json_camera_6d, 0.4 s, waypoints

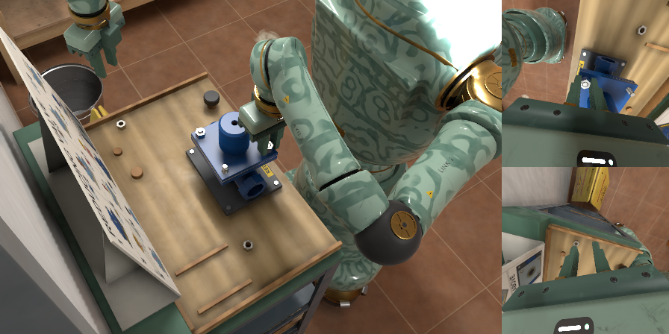R -285 -200 1001, -4 52 85, 45 -75 48, 27. L 33 -41 934, -5 54 84, -84 44 -33, 16. Base. Camera 898, 4 -53 -84
{"right": {"position": [-0.285, -0.200, 1.001], "rotation": [-0.891, -0.405, 0.204, 0.452, -0.750, 0.484], "gripper": 0.027}, "left": {"position": [0.033, -0.041, 0.934], "rotation": [0.545, 0.721, -0.428, -0.837, 0.439, -0.326], "gripper": 0.016}, "base": [0.000, 0.000, 0.000]}

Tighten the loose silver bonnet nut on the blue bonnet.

{"right": {"position": [-0.287, -0.200, 1.001], "rotation": [-0.891, -0.405, 0.205, 0.452, -0.750, 0.483], "gripper": 0.027}, "left": {"position": [0.030, -0.039, 0.936], "rotation": [0.544, 0.723, -0.426, -0.837, 0.435, -0.331], "gripper": 0.027}, "base": [0.000, 0.000, 0.000]}
